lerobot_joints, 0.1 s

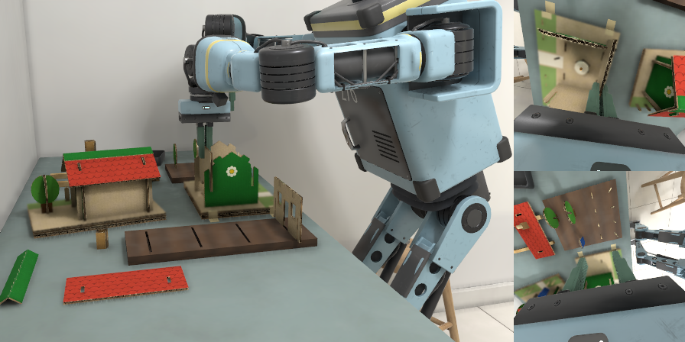R joints 108 59 -73 127 95 -102 -22, 390 -255 187, -1 -1 -100, -100 0 1, 47. L joints 107 9 -86 88 83 -93 -12, 481 -18 111, 0 0 -100, 100 0 0, 3. Torso joints 429. Base. Camera 695 1144 361, -27 -93 -24, -96 28 1
{"right_j1.pos": 107.7, "right_j2.pos": 58.8, "right_j3.pos": -72.8, "right_j4.pos": 127.2, "right_j5.pos": 94.9, "right_j6.pos": -102.0, "right_j7.pos": -21.6, "right_grip.pos": 42, "left_j1.pos": 107.2, "left_j2.pos": 9.4, "left_j3.pos": -85.8, "left_j4.pos": 87.9, "left_j5.pos": 83.0, "left_j6.pos": -92.6, "left_j7.pos": -11.9, "left_grip.pos": 3, "t1.pos": 428.6, "forward.pos": 0.0, "left.pos": 0.0, "turn_left.pos": 0.0}

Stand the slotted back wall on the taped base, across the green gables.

{"right_j1.pos": 107.7, "right_j2.pos": 58.8, "right_j3.pos": -72.8, "right_j4.pos": 127.2, "right_j5.pos": 94.9, "right_j6.pos": -102.0, "right_j7.pos": -21.6, "right_grip.pos": 42, "left_j1.pos": 106.8, "left_j2.pos": 9.4, "left_j3.pos": -86.0, "left_j4.pos": 87.8, "left_j5.pos": 82.5, "left_j6.pos": -92.2, "left_j7.pos": -12.0, "left_grip.pos": 1, "t1.pos": 428.6, "forward.pos": -0.1, "left.pos": 0.1, "turn_left.pos": 0.0}
